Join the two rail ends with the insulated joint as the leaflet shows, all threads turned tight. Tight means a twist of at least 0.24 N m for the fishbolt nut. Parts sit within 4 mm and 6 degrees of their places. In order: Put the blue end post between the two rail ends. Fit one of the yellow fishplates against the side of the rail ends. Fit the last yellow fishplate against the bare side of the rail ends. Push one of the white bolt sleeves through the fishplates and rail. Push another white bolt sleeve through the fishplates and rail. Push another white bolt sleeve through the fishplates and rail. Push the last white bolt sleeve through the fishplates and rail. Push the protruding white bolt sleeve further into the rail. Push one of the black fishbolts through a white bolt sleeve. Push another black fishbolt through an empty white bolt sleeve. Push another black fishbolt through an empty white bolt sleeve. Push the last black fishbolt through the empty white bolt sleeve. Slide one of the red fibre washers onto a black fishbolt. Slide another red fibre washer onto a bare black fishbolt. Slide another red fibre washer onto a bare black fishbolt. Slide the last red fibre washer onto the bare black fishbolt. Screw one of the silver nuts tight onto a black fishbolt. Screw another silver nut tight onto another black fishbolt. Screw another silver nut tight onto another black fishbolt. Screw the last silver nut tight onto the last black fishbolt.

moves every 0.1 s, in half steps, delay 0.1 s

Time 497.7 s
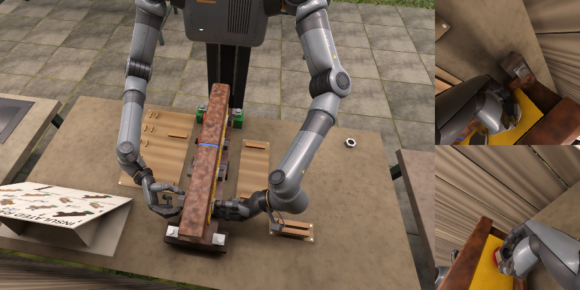C558 R469671303599501485486531406030t516523623i526569624m506569624r487541562e423644421 L499671298401501516503402521030t517478623i525431624m506433624r487460562e583619375

R500500498591500484500t504527492i499487496m500487495r500500497 L500500500405500517500
R500500498593500484500t505528491i499486496m500486495 L500500500403498517500
R500500498588500485500t505530490i499485496m500485495r500501497 L502502500407498516500r500499497
R499502498584500486500 L502502500412500515500
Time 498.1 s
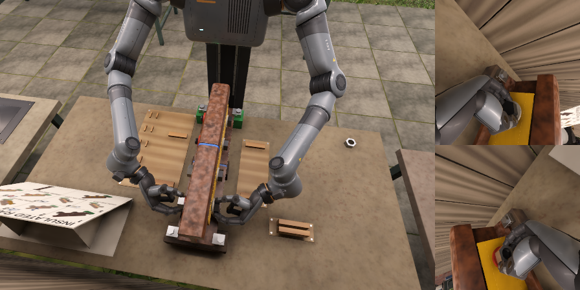C558 R469671303599500485491583445029t516523623i525569624m506569624r487541559e412633414 L499670298401500516512438578028t518477623i525433624m506433624r487460560e589631387

R499502498582500488500e517450432 L502504500414500513500
R499502498580500487500r500501499 L502504500416500514500
R499502498573500488500 L502506500425498512500t500469490r500499499
R499502498561500489500 L502506500435498510500
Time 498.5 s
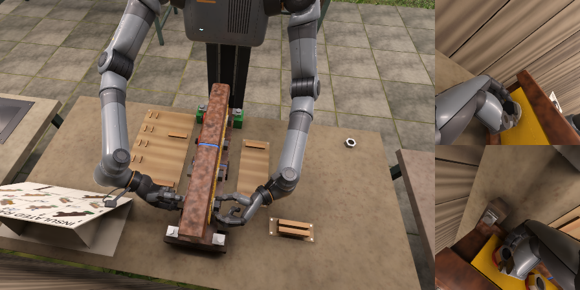C558 R469671303599501485499600500029t516523623i525568624m506568624r487542557e415623401 L499669298401501515515496599028t519477623i525432625m506433624r487459557e577643396

R499504498552500491500 L502506500446500509500
R499502498533500494500 L500506500466500506500
R500502498514500495500 L500506498487500503500
hold
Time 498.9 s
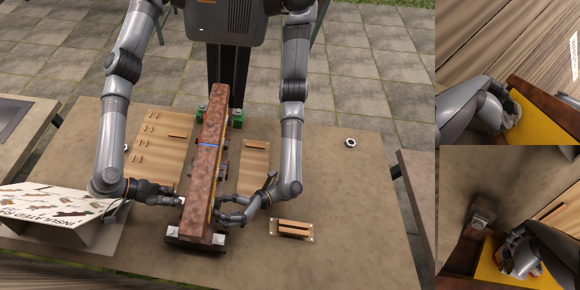C558 R469671303599501485503595530029t515523623i525568624m506569624r486543557e427614389 L499669298401500514514529595028t519477623i525432625m506433624r486458557e566643393

Rt507531490
Rt505525493i499488497m500489496 Lt499475493i499512497m500512496
R500502498498500500500t502510498i500495499m500496499 L502506499502500500500t499490498i500505499m500505499
Rt499500500i500501500m500501500 L502506499504500499500t500501500i500499500m500499500
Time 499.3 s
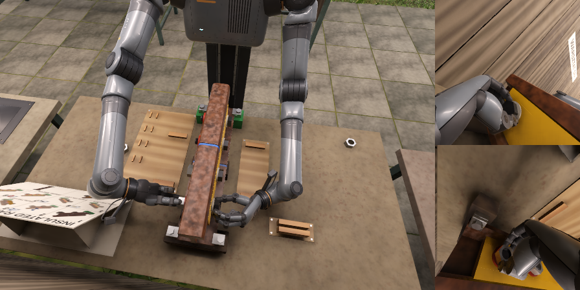C558 R469671303599501486503595531030t516523623i525568624m506569624r486543557e428614388 L499669298401500514514529595029t519477623i525432625m506432624r486458557e565643392

R500504500497500497500t499499500i500501500m500501500 L502506500507500498500t500501500i500499500m500499500
R500502500494502499500t500499500i500502500m500502500 L502506499511500499500t500501500i500498500m500498500
R498502500483502502500t500499500i500502500m500502500 L505504497530502495500t500502500i500498500m500498500
R494500500470500503500t500496500i500505500m500505500r500500501 L507502498554502491500t500504500i500496500m500495500r500500501
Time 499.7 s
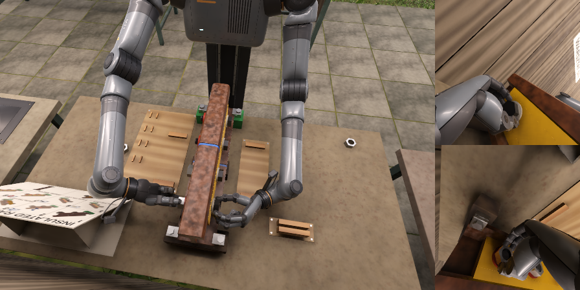C558 R469671303599501485503596527035t515520624i526570625m506571625r486543557e426615390 L500670298401500515514522597034t519480624i526429625m506430625r486458557e566643394

R493498502460500504500t501493500i501507500m500509500r500499505 L506500500573500490500t499507500i501492500m500492500r500501505e581492514
R495498503455500507500t502495500m500507500r500497506 L506498500582498488500t498505500i501494500
R498498501453500507500t501498500m500503500r500498507 L504500501584498486500t498502500r500501505
R498498500453500507500t501501500r500499505e468522544 L502500500586500487500r500501505
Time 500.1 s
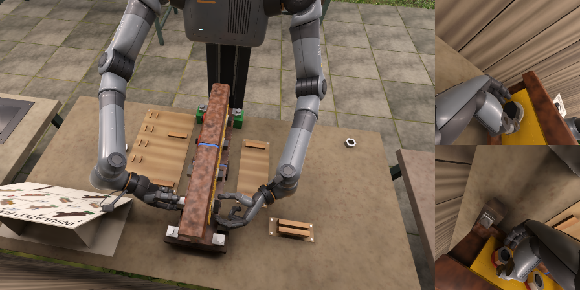C558 R468671303599501485499600497048t516514624i526577625m506579625r487540562e416621399 L501670298401500515514468594047t518486624i526422625m506423625r487459561e581641395

R498500500450500508500r500500504 L500502498590500488500t499499500r500501505
R500500500449502508500 L500500498597498485500t500499500
R500500500447502507500 L500500500599498484500
R502500500449500508500 L500502500597500485500
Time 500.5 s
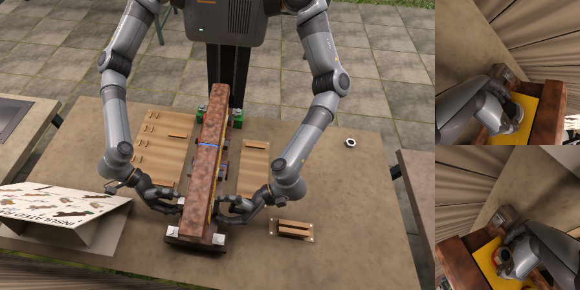C558 R468671303599501485493592461046t517515624i526577625m506578625r487540566e411627408 L501670298401500515508415553047t517485624i526422625m506422625r487460566e590628385

R504500501450500508500 L498502500592500486500
R504500499453502507500 L498502501588500487500m500499500
R504500499462502505500 L495500503571502489500
R504500501474500504500 L495498503547502493500
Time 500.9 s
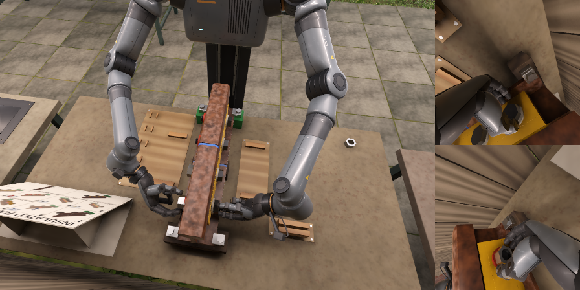C558 R468671303599501485489571431046t517515624i526577625m506578625r487540566e411633416 L502671298401500514498401490047t517485624i526422625m506422624r487460566e579618373

R504498501483500502500 L496496501532500496500
R502500500485500502500 L498496500526500496500
R502500500485500502500 L498498501519500497500e415478485
L496502507511502499500
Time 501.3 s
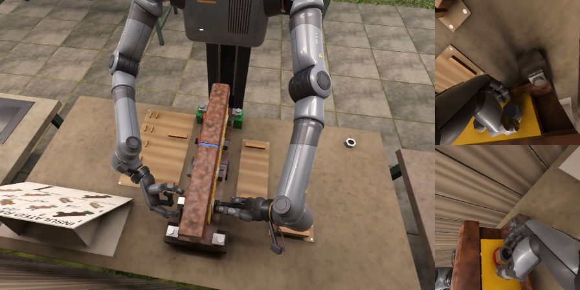C558 R469671303599501485487559421046t517515624i526577625m506578625r487540566e413637418 L502670297401501515494406466047t517485624i526422625m506422624r487460566e559610366

hold
R502498500500500500500
hold
hold
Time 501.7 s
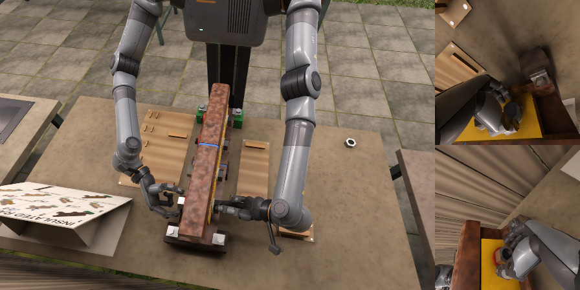C558 R469671303599501485487559420046t517515624i526577625m506578625r487540566e414637418 L501671298401501516494407464047t517485624i526422625m506422624r487460566e556610366

hold
hold
Le486494498
L500500500
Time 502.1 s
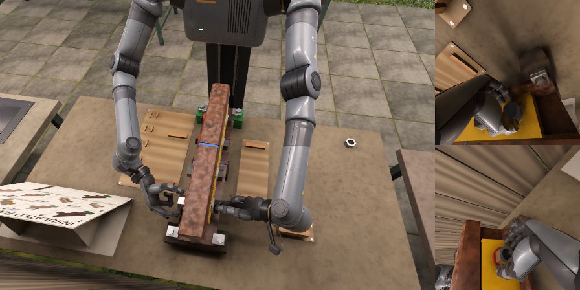C558 R469671303599501485487559420046t517515624i526577625m506578625r487540566e414637418 L501671298401501516494407464047t517485624i526422625m506422624r487460566e556610366

hold
hold
L500500500
Rt500505500i500495500m500495500 L498500500t500495500i499506500m500505500e508506502
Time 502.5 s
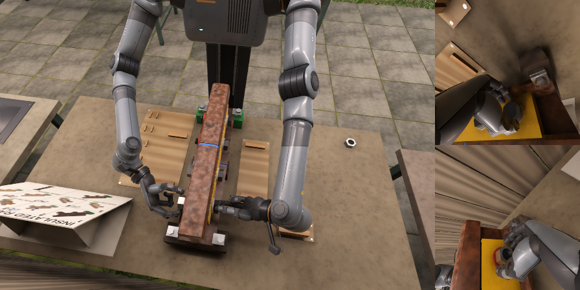C558 R469671303599501485487559420046t517515624i526577625m506578625r487540566e414637418 L501671298401500516494407464047t517485624i526422625m506422624r487460566e555609366

L496500499498500501500e524520510
R502500500502500499500t500505500m500495500 L496500501496500501500t500495500i499506500m500505500e533532515
R502500500504500499500t500504500i500495500m500495500 L496500501494500500500t500495500i499506500m500505500e527530515
R502500500t500504500i500495500m500495500 L496500501494500500500t500501500i499506500m500505500e517522513
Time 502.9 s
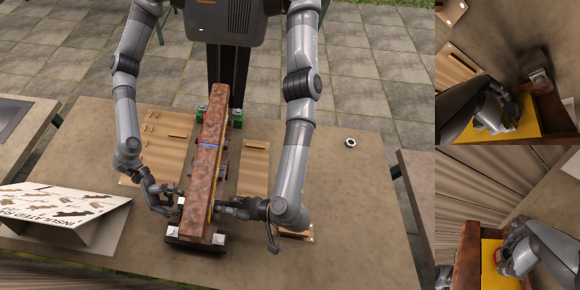C558 R469671303599500485488560421037t517520624i526573625m506573625r487540566e414637418 L500671298401501516494406466037t517481624i526428625m506427624r487460566e559613367

R500500500502500499500t500504500m500499500 L494498500493500502500i499506500m500505500
R502500500504500499500t500504499i500498500m500498499 L494498500493500502500i500501499m500505500
R502498500t501516496i499493498m500492497r500500498 L496498501494500500500m500505500
R502498500502500500500t503528491i499487496m500486495r500500497 L500498502494500500500t500498500i500503499m500499500
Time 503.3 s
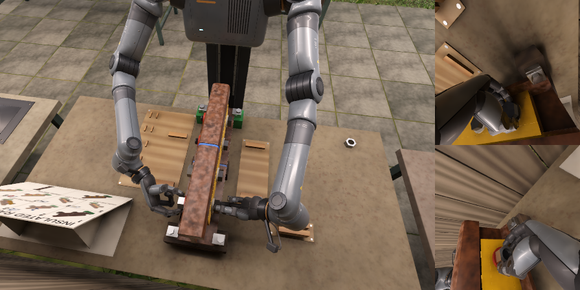C558 R470671303599500485488562423032t517522624i526570625m506571624r487540566e413636418 L499671298401501516495404471034t517482624i526431625m506433625r487460566e563618370

R502498500502500499500t503532489i499484495m500484494 L500498500493500502500t501487498i499509499m500504499r500500499
R500500500511500499500r500500497 L499498498483500504500t501476495i499514497m500509496r500500497
R500500500523500498500i499484495m500483494r500500497 L499500498459498506500t502476494i499514496m500511495
R500500500534500494500e485474480 L500500500438500509500t501477494i499514496m500513495r500500497
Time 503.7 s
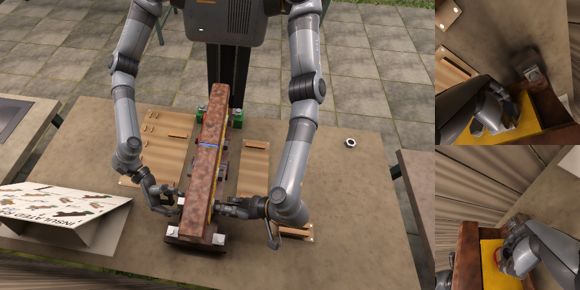C558 R470671303599501485488569428030t516523623i526569624m506571624r487540562e412635417 L499671298401501515497401487029t517479624i525434625m506433624r487460564e569624374

R500500500541500492500i499484496r500500497 L502498500425500512500t502474493i499515496m500514495r500500497
R500502498545500493500 L500500500418500514500t502471491i499516495m500515494
R499500498549500494500 L500500500414500515500t502467489i499517494m500516493r500500497
R500500500551498492500t505531489r500501498 L500500500410500514500m500515494r500500497
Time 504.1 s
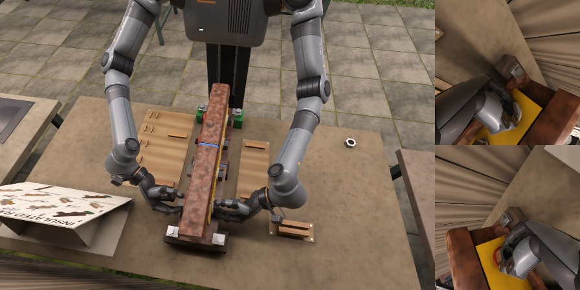C558 R470671303599500484492586450030t515523623i525568624m506570624r487540559e411630412 L499670298401500516505407537028t518479624i525435625m506434624r487460561e578633384

R500500500552498491500 L500500502405500515500
R500502500550500492500 L501502502407500516500r500499498
R500500500547500493500t506532489r500501499 L501502502412500515500
R500500500547498493500 L501504502416500514500
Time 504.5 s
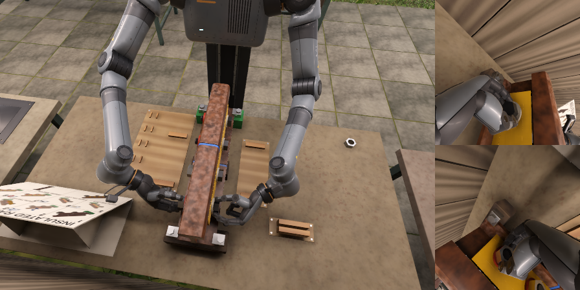C558 R470671303599501485497599485030t515523623i525568624m506570624r487541558e413625404 L499670298401501515513452587028t518478624i525434625m506434624r487459558e578643397

R498502500546498491500 L500506502420500515500t501468489i499518494r500499499
R499502498543500492500r500501499 L500506502422500513500e444498484
R499502498539500493500 L501508502425502512500
R499502498534500494500 L502508500435502510500
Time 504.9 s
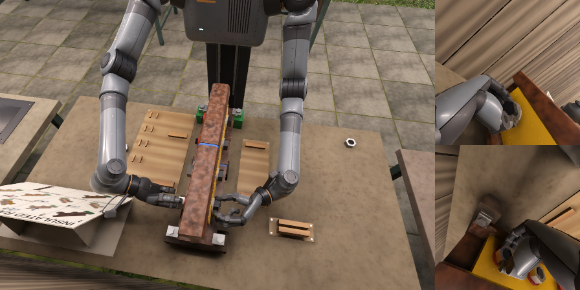C558 R470671303599501485502598518030t516523623i525568625m506570624r486542557e420619395 L499669298401501515515510598028t518478624i525434625m506434624r487458557e567646398

R499502498520500495500 L500508500463500507500
R499502498507500498500
L500506502
Lt499469490r500499499
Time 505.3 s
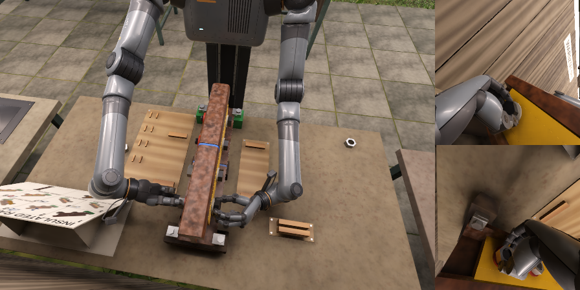C558 R470671303599500485504595531030t516523623i525568625m506570624r486543556e428613388 L499669298401500514513533593028t519478624i525434625m506434624r487458557e561642392

hold
hold
R498502500498500500500t504523494i499489497m500489497 L500508502502502499500t499478494i499513496m500511496
R498502500496500501500t501507499i500497499m500497499 L500508502504502499500t500493499i500504499m500504499
R498500500494500500500t500499500i500501500m500501500 L500508502506502500500t500501500i500499500m500499500
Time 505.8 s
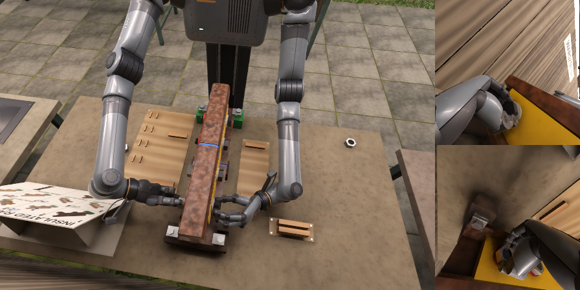C558 R470671303599500485504595530030t516523623i525568625m506570624r486543556e428614388 L499669298401500514514533594028t519478624i525434625m506433624r486457556e562642392

R496500499489500501500t500499500i500501500 L500508500513502499500t500501500i500499500m500499500
R494502499470500505500t500499500i500502500m500502500 L504506499534502494500t500502500i500498500m500499500
R494500499447500507500t500498500i500502500m500502500 L506506500560500491500t500502500i500498500m500498500
R493498502432500509500t500494499i501506500m500506500r500499502e432542571 L506502501575500488500t499504499i501494499m500494499r500501502
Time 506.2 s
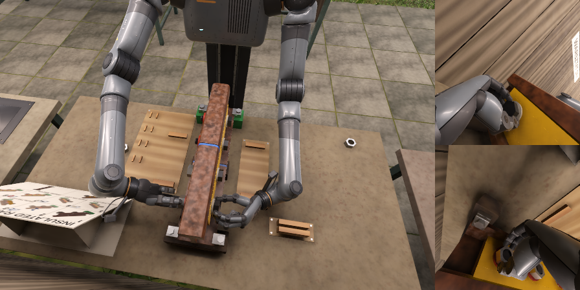C558 R469672303599501485502598519035t516520624i526571625m506572624r486543556e422617393 L500670298401500515515521597034t519481624i526430625m506432625r486457556e564644395

R495496505425500512500t500493499i501507500m500506500r500499505 L504498501580500487500t499507499i501491499m500491500r500501505
R497498503423500511500t500496500m500504500r500499505 L502498499583500488500t498504500r500501505e573476488
R500498500423502511500t501499500r500499505 L500500498585498489500t499501500i500496500r500501505
R502500500418502512500r500499505 L500502498588498487500r500501505
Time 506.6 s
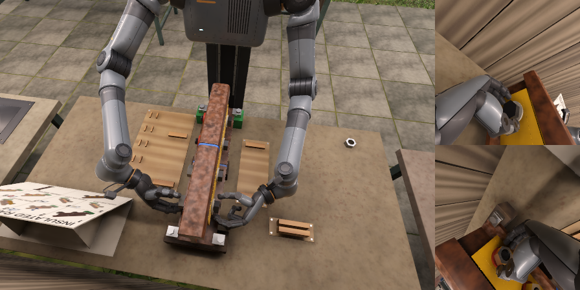C558 R468671303599501486495594467047t516514623i526577625m506578624r487542560e411626407 L501670298401500516515464592047t518486623i526421625m506424625r487458560e578644398

R501498502412502513500t500501500r500499505 L500500500595500485500i500501500r500501505
R501498502412502513500t500501500 L500500498597500485500t499499500i500501500
R502500500414502513500 L500502500597500485500i500501500
R502502499416500514500 L498504501595500485500m500498500
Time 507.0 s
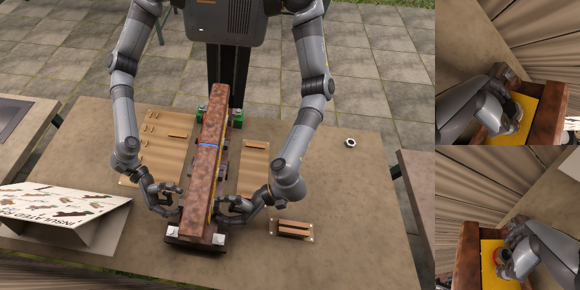C558 R469670303599501485487556418047t517515623i526578625m506578624r487540566e413637419 L501670298401500515508413549047t517485623i526421625m506424624r487459566e583634387

R502504499418500512500 L496502501590500486500
R504502501429502511500 L495500503577500489500
R506502501449502508500 L493498502555500493500m500498500
R504500501461500507500 L493498502542502496500
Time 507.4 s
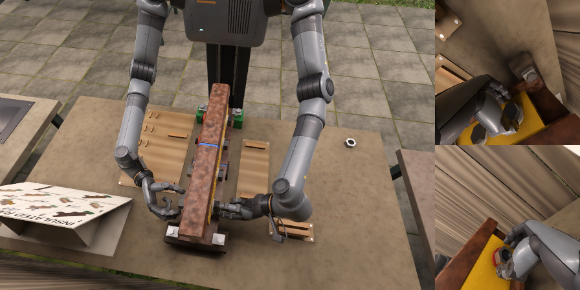C558 R469671303599500484484501401047t517515623i526578625m506578624r487540567e429646420 L501671298401501515497401487047t516485623i526422625m506422624r487459566e572622374

R504498501466498506500 L494496500530500497500e402428456
R502498500474500504500 L492498506517500498500e421440472
R500500500 L493502511509502498500m500501500e461472490
R502500500498500501500 Le488494497
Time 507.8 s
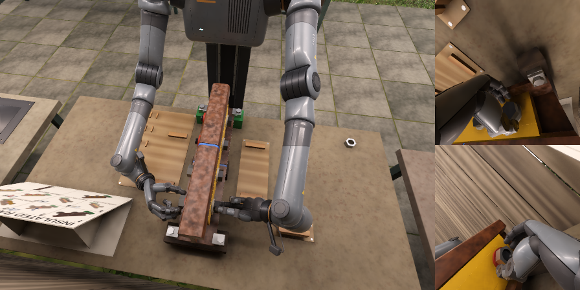C558 R470670303599500484485476404047t517515623i526578625m506578624r487540567e435644414 L500671298401500515495407465047t516485623i526422625m506422624r487459566e555609366

hold
R500500500
hold
hold
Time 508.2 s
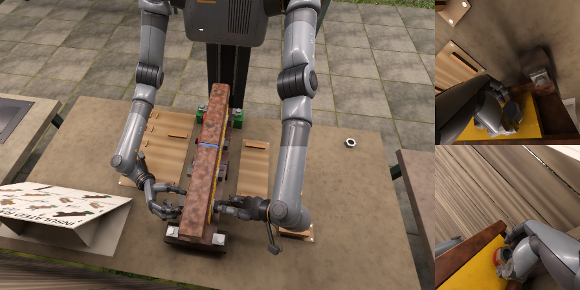C558 R470670303599500484485474405047t517515623i526578625m506578624r487540567e435644414 L501671299401500515494407463046t516485623i526422625m506422624r487459566e553608366

R500500502
hold
hold
hold
R500500500502500499500t500505500i500495500m500495500 L499500498498500501500t500495500i500505500m500505500e522522510
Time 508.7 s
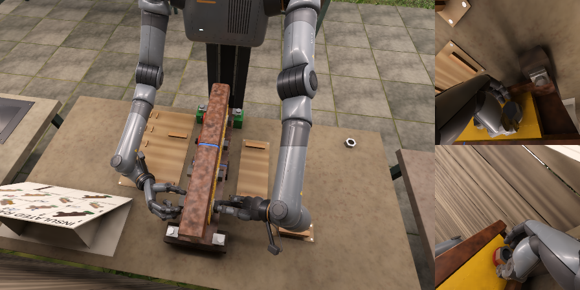C558 R470670303599500484485474405047t517515623i526578625m506578624r487540567e435644414 L500671298401500515494407464046t516485623i526422625m506422624r487459566e553609366

R500500500504500499500 L496500499494500500500e541544517
R502500500506500500500m500495500 L498500501494500500500i500505500
R502500500504500499500t500504500i500495500m500495500 L498498501493500502500t500501500i500505500m500505500
R500502502504500499500i500495500m500495500 L498500500493500502500i500505500
